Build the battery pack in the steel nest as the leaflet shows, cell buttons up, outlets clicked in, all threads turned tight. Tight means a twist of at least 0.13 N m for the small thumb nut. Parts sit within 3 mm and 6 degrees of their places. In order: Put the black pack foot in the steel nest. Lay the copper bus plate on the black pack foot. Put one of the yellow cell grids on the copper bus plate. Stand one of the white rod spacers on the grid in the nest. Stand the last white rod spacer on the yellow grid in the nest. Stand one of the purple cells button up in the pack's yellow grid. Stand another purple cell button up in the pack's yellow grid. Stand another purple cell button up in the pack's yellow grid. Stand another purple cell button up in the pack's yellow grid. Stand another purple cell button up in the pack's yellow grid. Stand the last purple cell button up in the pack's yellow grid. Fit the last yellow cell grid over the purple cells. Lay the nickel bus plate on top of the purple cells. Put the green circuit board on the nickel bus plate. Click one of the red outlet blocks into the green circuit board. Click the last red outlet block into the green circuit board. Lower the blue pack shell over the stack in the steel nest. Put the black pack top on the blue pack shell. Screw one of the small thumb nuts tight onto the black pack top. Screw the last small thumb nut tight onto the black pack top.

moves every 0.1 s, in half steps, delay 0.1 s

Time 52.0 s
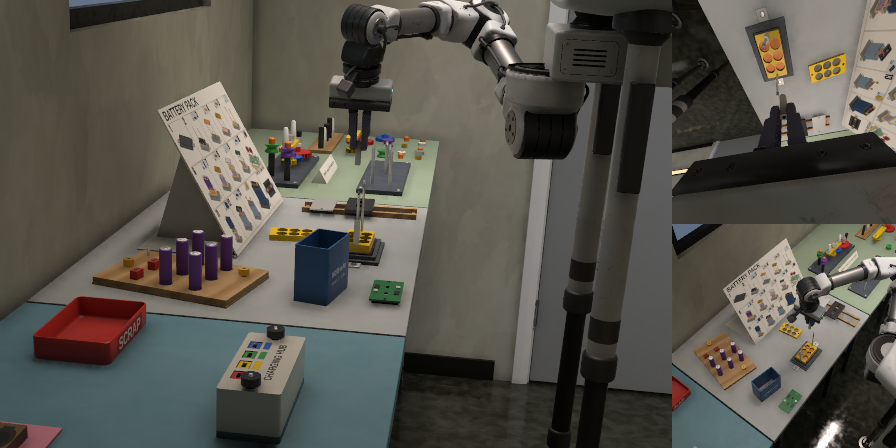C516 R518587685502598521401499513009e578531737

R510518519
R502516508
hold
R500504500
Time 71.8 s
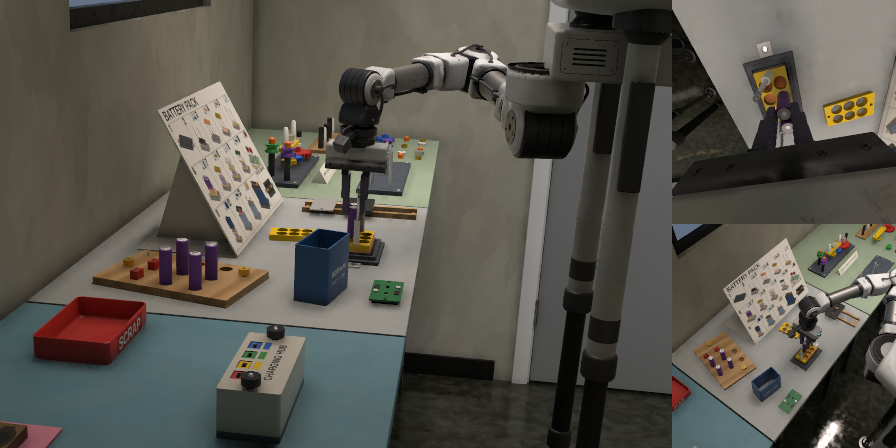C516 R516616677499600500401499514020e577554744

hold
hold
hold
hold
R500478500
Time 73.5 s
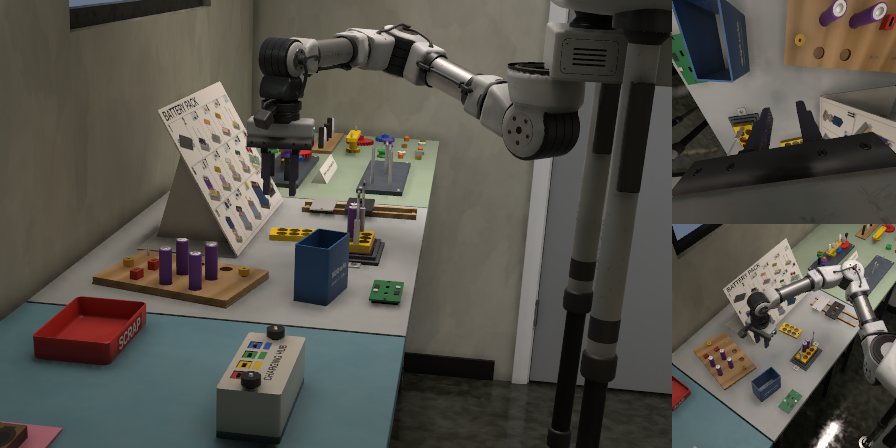C516 R480602646501600500400501506034e535544720

R407530419
R420530431500496500500
R435528444499496502500
R452524460
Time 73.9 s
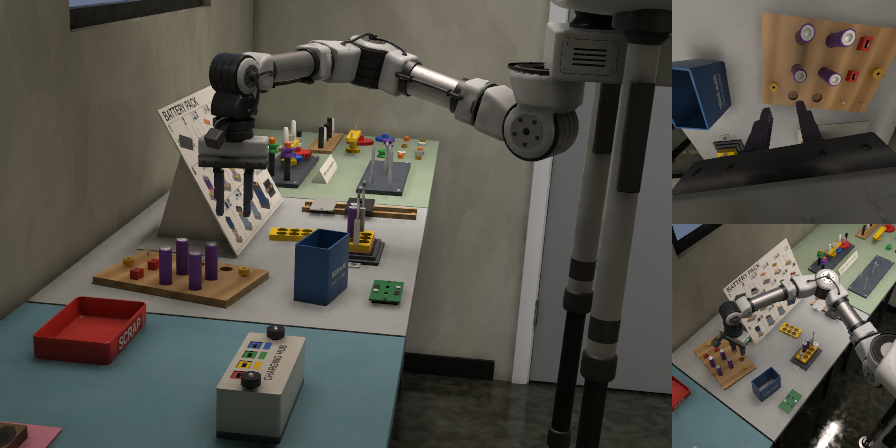C516 R462607630501600500400501503034e519548702

R465522472499498502500
R479518484
R489514491
hold
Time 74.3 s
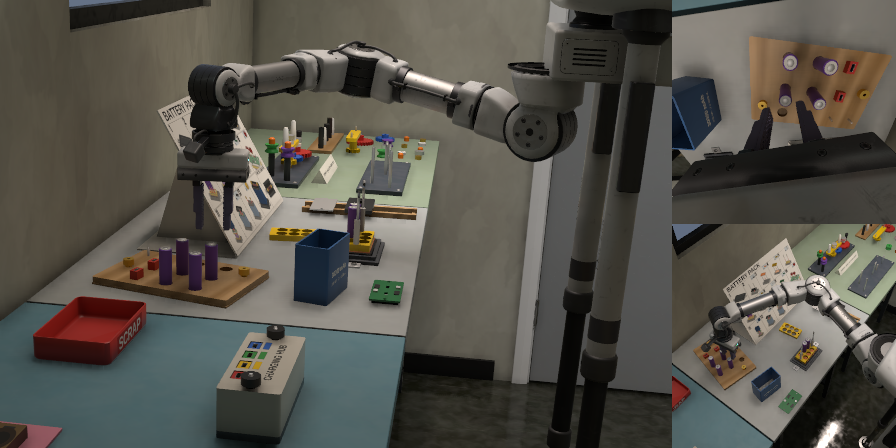C516 R456611625500600500400500502034e514551694

hold
hold
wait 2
R500520500
R499538502
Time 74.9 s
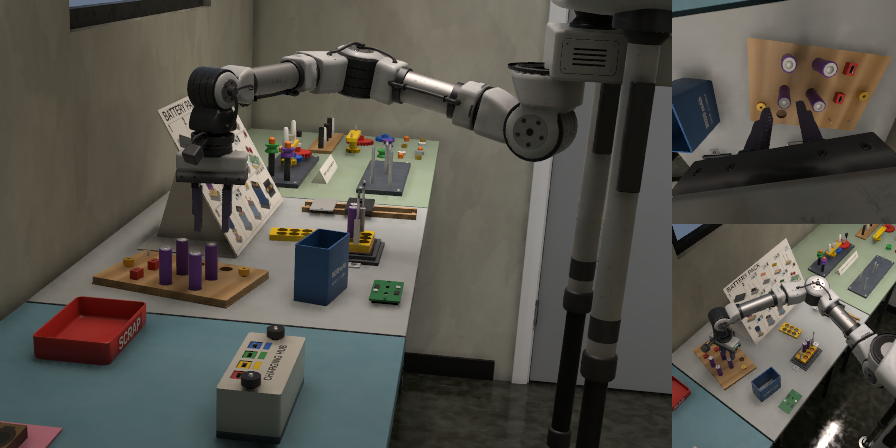C516 R456612625500600499400500502034e514552694

R500544500
R498534499
R500520500
R500508500
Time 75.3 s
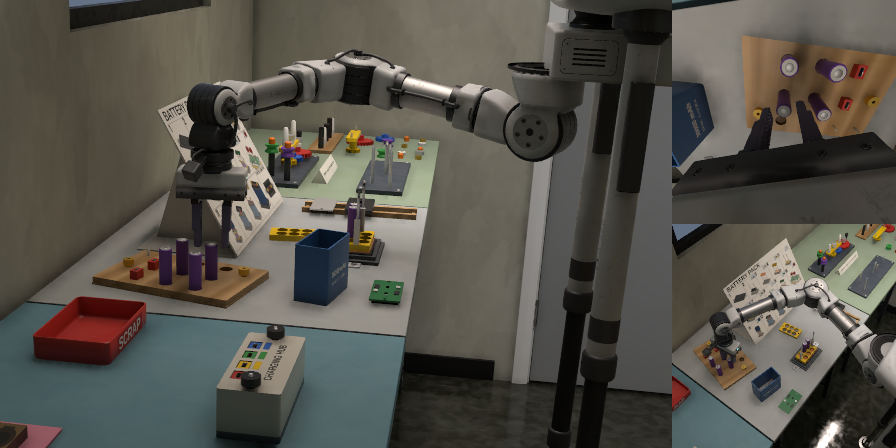C516 R456619625500600500400500502034e513555694

hold
R500500500500500500477
hold
hold
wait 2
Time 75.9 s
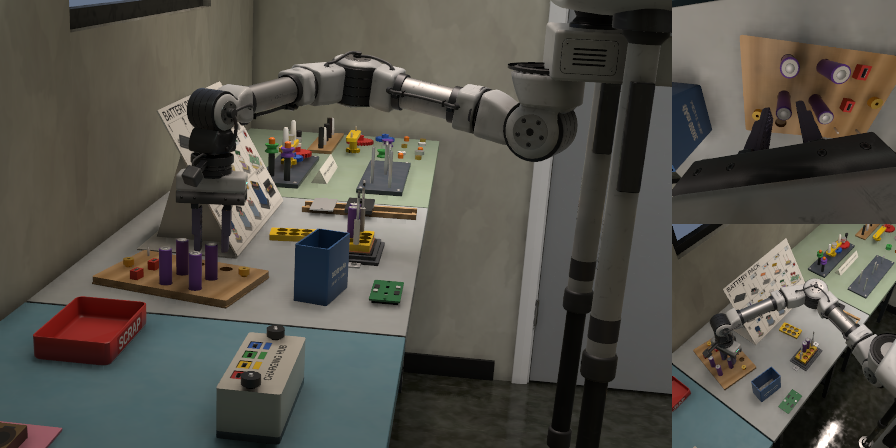C516 R456620625500600500400500502028e513556694

hold
hold
hold
R500478500
R505456503
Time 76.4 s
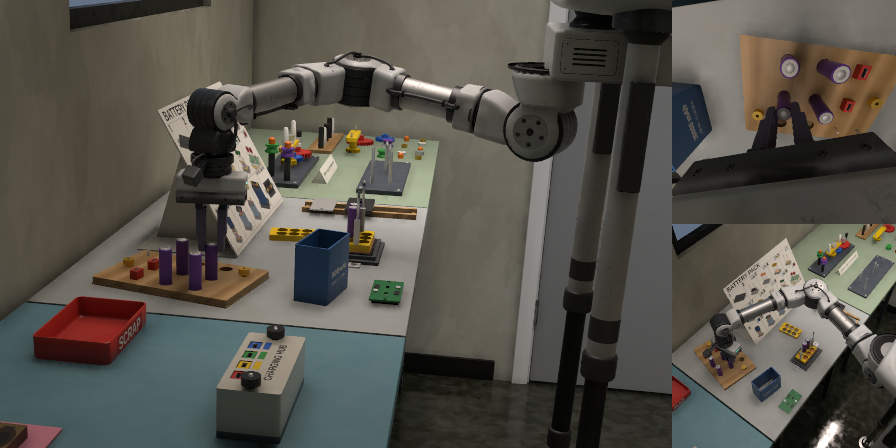C516 R456620625500600500400500502020e513556694

R530436524502502501500
R559434546
R581436565500504500500
R594446574499506497500
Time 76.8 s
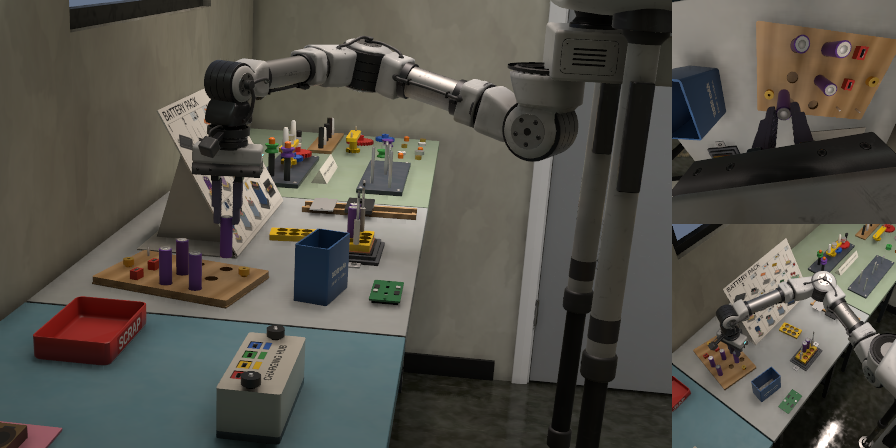C516 R463608631499600500400499503020e518549700

R601454578499506497500
R604458580501506498500
R603460582501506498500e597484585
R603464582501506498500
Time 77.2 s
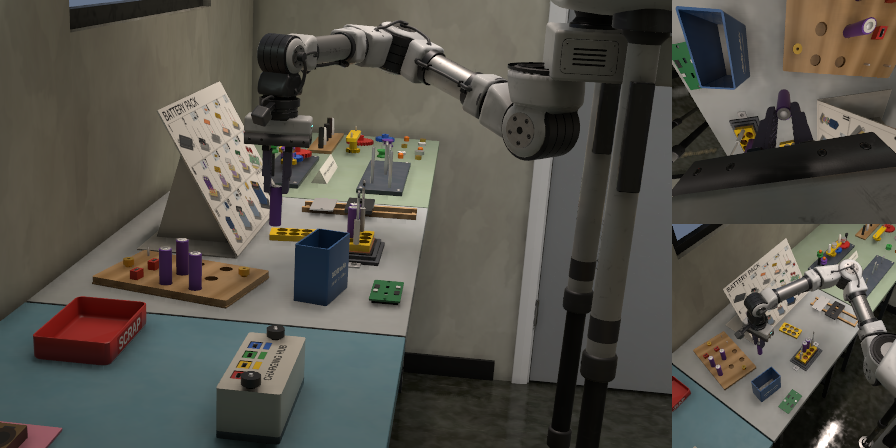C516 R484598647499600500400499508020e534542718

R606468581501506498500
R604472580501506498500
R595478573
R578488561499504497500
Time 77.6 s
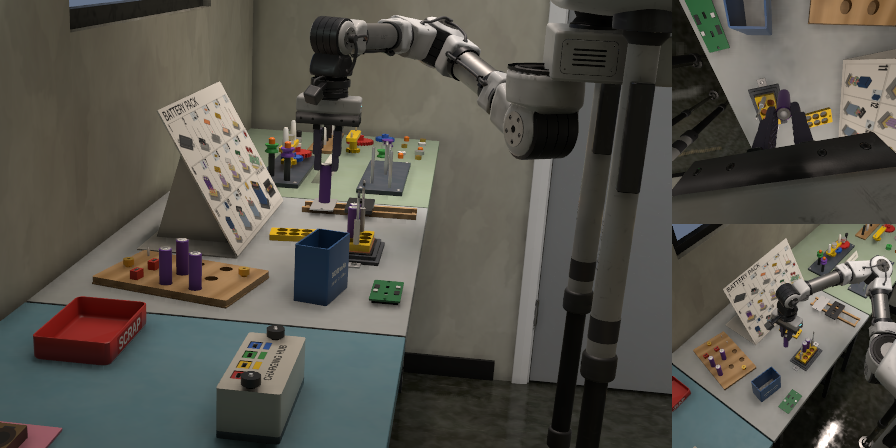C516 R505591663499600500401499512020e556540733

R557500545
R538510530501504498500
R519514515
R506516506500500500500
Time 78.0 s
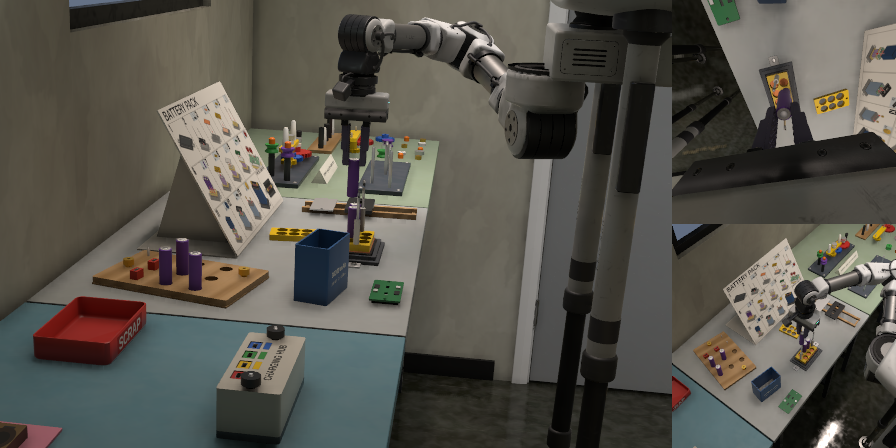C516 R515592671500600500401500514020e572543740

R500510500
hold
hold
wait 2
R498528499
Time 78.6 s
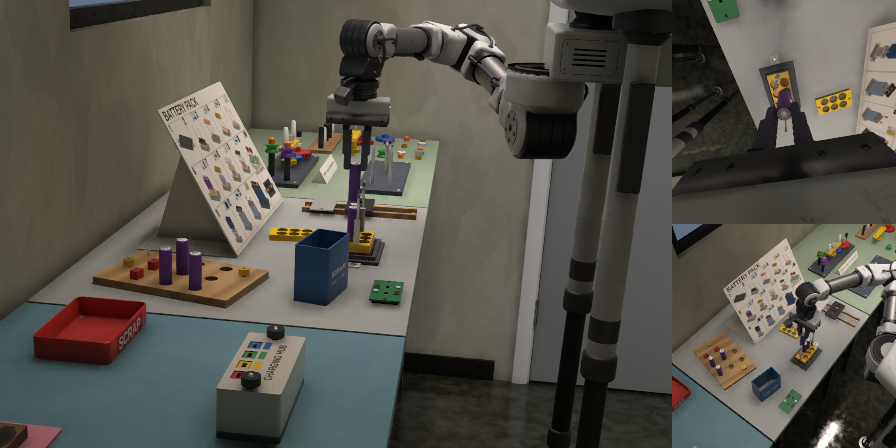C516 R515594671500600500401500514020e573544741

R496558498497500501500
R498586499
R498594499
R500580500
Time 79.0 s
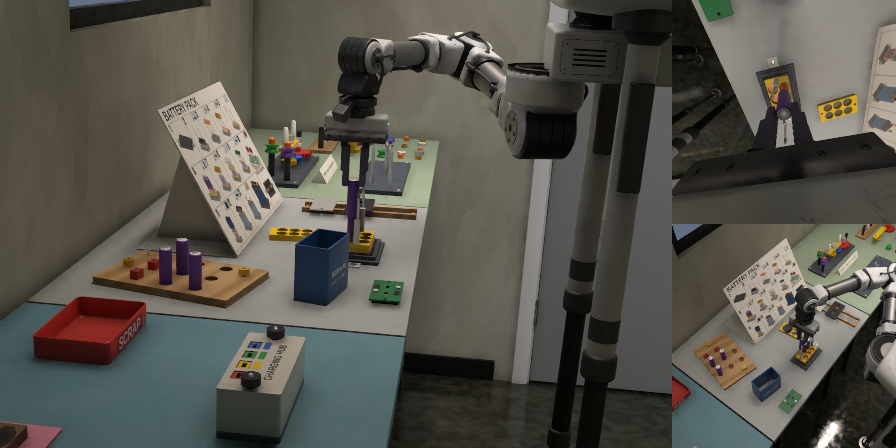C516 R515604671500600499401500514020e572549742

R500552500
R500522500
R501506498
hold
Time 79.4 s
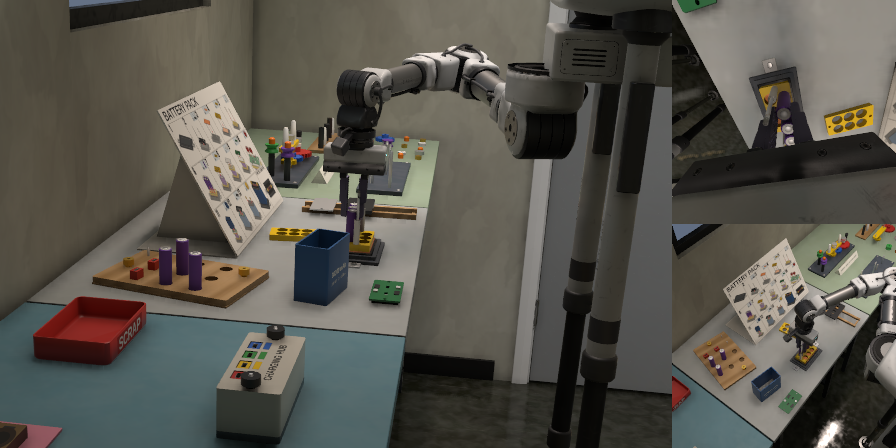C516 R515616671500600499401500514020e571554743

hold
R500500500500500500510
R500500500500500500507
hold
hold
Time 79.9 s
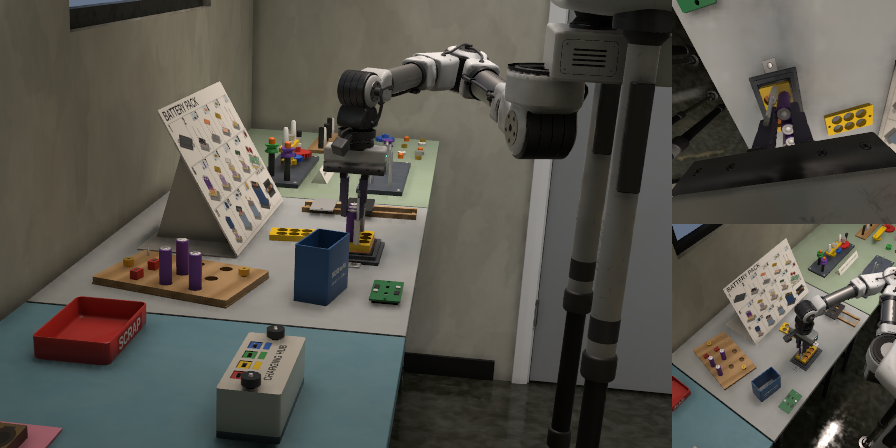C516 R515616671499600499401500514021e571554743

hold
hold
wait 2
R500476500
R497448501
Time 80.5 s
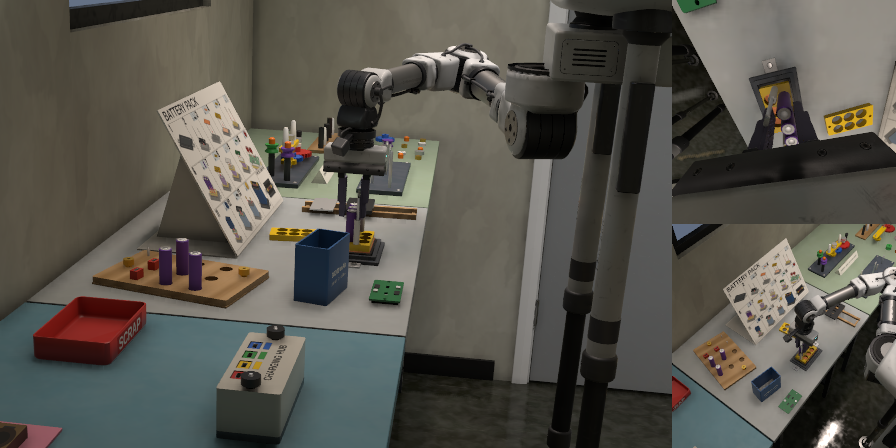C516 R515616671500600499401500514027e571554743

R486420504500496500500
R470410504500488500500
R432432487500470500500
R397468468500452500500
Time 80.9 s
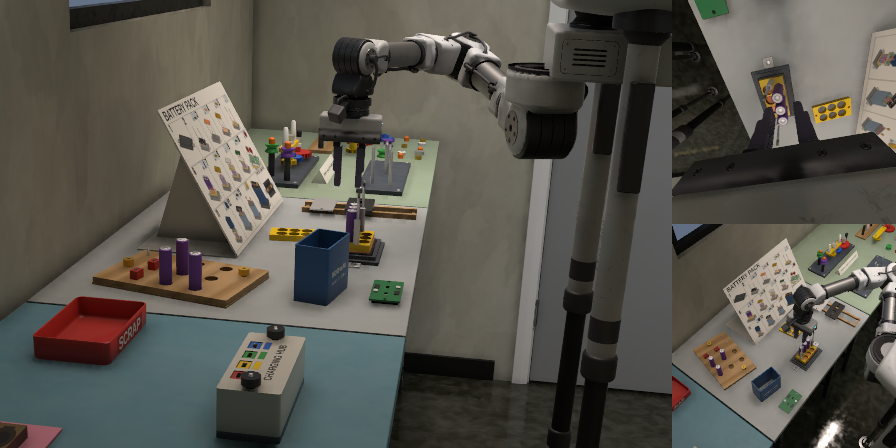C516 R511599672499600499400499508027e571548741

R377498450500442500500
R378508444502440501507
R381514439502440501500
R383518435501440503500
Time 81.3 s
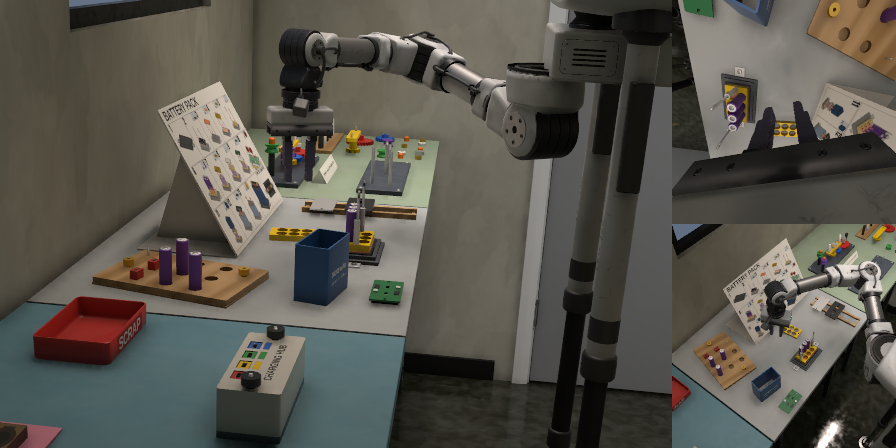C516 R487598662500600499405500468027e548548732

R385524432501440503500
R386526430501440503500
R390528426501440503500
R395532426501442503500
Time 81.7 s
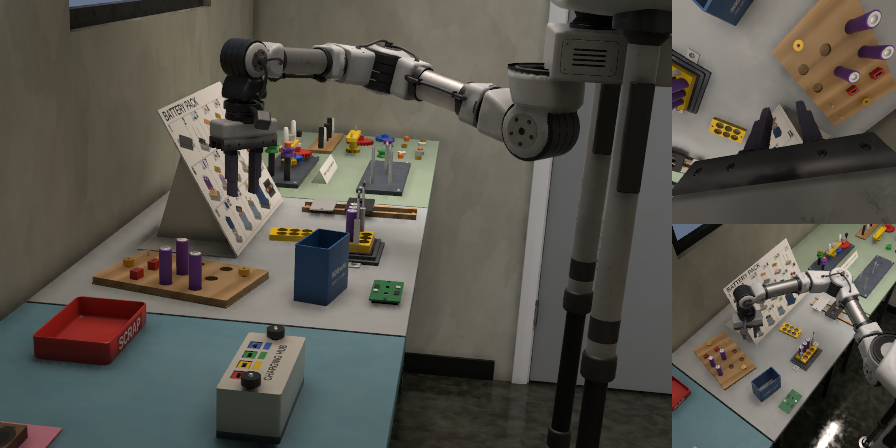C516 R463603648501600500427500432034e528552715

R409532429501450503500
R427530437499458502500
R452526451499470502500
R470524463501480503500
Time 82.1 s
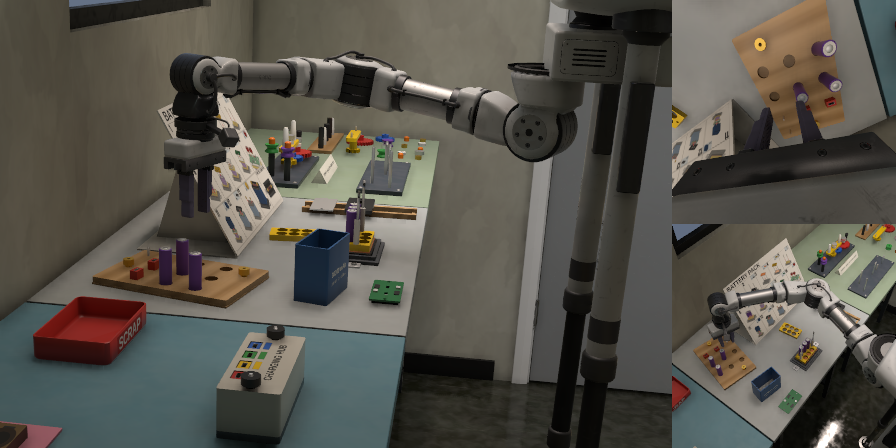C516 R446608634501600499453500412034e514557696

R486518476501488503500
R495512484
R499506493500498500500
hold
